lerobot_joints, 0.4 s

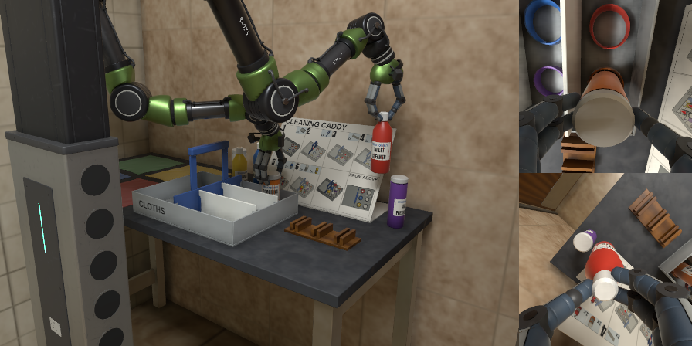R joints 16 22 102 -15 -87 -160, 600 -404 324, 0 0 -100, -76 65 0, 15, tips 0 -19 144, 12 14 147, -12 12 146. L joints -47 12 82 -31 -67 -128, 470 -115 120, 0 0 -100, 100 -1 0, 49, tips 0 33 145, 12 -34 146, -12 -34 146. Torso joints 816. Base. Camera -562 -895 489, 75 60 -26, 63 -78 0
{"right_j1.pos": 16.4, "right_j2.pos": 22.5, "right_j3.pos": 102.1, "right_j4.pos": -15.0, "right_j5.pos": -87.1, "right_j6.pos": -160.5, "right_grip.pos": 12, "right_thumb_x.pos": 0.0, "right_thumb_y.pos": -18.8, "right_thumb_z.pos": 144.4, "right_index_x.pos": 11.5, "right_index_y.pos": 14.3, "right_index_z.pos": 146.6, "right_middle_x.pos": -11.5, "right_middle_y.pos": 11.9, "right_middle_z.pos": 146.0, "left_j1.pos": -46.6, "left_j2.pos": 12.1, "left_j3.pos": 81.8, "left_j4.pos": -30.6, "left_j5.pos": -66.8, "left_j6.pos": -128.2, "left_grip.pos": 39, "left_thumb_x.pos": 0.0, "left_thumb_y.pos": 32.8, "left_thumb_z.pos": 144.8, "left_index_x.pos": 11.5, "left_index_y.pos": -33.8, "left_index_z.pos": 146.4, "left_middle_x.pos": -11.5, "left_middle_y.pos": -33.7, "left_middle_z.pos": 146.5, "t1.pos": 816.0, "forward.pos": 0.0, "left.pos": 0.0, "turn_left.pos": 0.0}

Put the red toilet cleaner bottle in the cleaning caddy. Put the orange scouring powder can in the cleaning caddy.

{"right_j1.pos": 16.4, "right_j2.pos": 22.5, "right_j3.pos": 102.3, "right_j4.pos": -15.0, "right_j5.pos": -87.3, "right_j6.pos": -160.5, "right_grip.pos": 0, "right_thumb_x.pos": 0.0, "right_thumb_y.pos": 1.2, "right_thumb_z.pos": 136.4, "right_index_x.pos": 11.5, "right_index_y.pos": -5.7, "right_index_z.pos": 136.6, "right_middle_x.pos": -11.5, "right_middle_y.pos": -4.7, "right_middle_z.pos": 138.2, "left_j1.pos": -46.6, "left_j2.pos": 12.2, "left_j3.pos": 79.6, "left_j4.pos": -31.1, "left_j5.pos": -64.9, "left_j6.pos": -127.1, "left_grip.pos": 28, "left_thumb_x.pos": 0.0, "left_thumb_y.pos": 10.7, "left_thumb_z.pos": 138.1, "left_index_x.pos": 11.5, "left_index_y.pos": -13.1, "left_index_z.pos": 141.4, "left_middle_x.pos": -11.5, "left_middle_y.pos": -11.9, "left_middle_z.pos": 140.6, "t1.pos": 816.3, "forward.pos": 0.0, "left.pos": -0.3, "turn_left.pos": 0.0}
